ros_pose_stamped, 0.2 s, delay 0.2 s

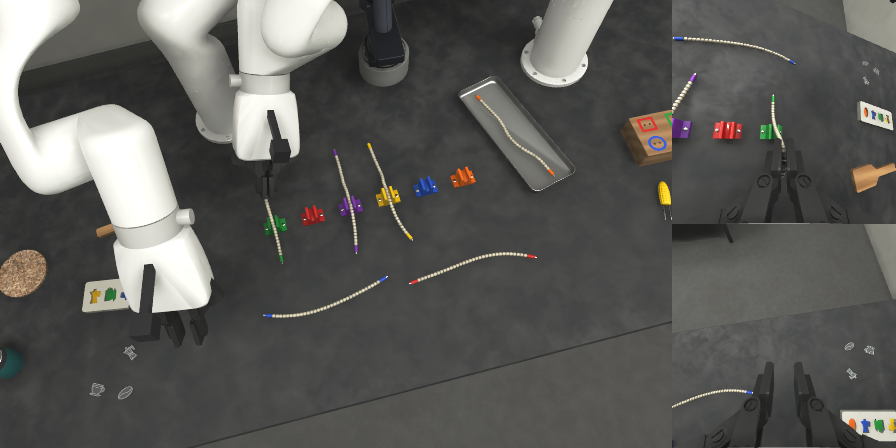R 518 -361 168, 57 -3 -82, -6 -100 0, 22. L 281 -247 101, 63 -20 -75, 10 -93 34, 5. Camera 695 -126 810, -41 -2 -91, 14 99 -9
right_pose: {position: {x: 0.5179, y: -0.3605, z: 0.1678}, orientation: {x: 0.953, y: -0.030, z: 0.301, w: 0.009}}
right_gripper: {position: 0.0216}
left_pose: {position: {x: 0.2814, y: -0.2472, z: 0.1010}, orientation: {x: 0.930, y: 0.106, z: 0.320, w: 0.147}}
left_gripper: {position: 0.0046}

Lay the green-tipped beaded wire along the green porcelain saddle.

right_pose: {position: {x: 0.5179, y: -0.3604, z: 0.1680}, orientation: {x: 0.953, y: -0.030, z: 0.301, w: 0.009}}
left_pose: {position: {x: 0.2679, y: -0.2486, z: 0.0571}, orientation: {x: 0.930, y: 0.106, z: 0.320, w: 0.147}}
left_gripper: {position: 0.0003}
